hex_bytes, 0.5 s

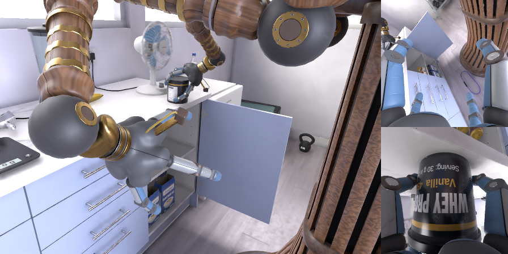R -79 350 1352, -79 60 13, -53 -56 -63, 122, tips 0 -87 179, 85 5 180, 2 54 176, -55 0 176. L -30 299 499, 45 57 69, 85 -4 -52, 195, tips 0 110 179, 110 0 179, 0 -110 179, -110 0 179. Camera 1335, 2 39 92, 100 -5 0

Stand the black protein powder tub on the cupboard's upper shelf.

7FF7BD5D48327BE8347EB80080D7FD7F27D97FA80482B8187D380D8198027FB803800800800000800800800800800800800800800800800800
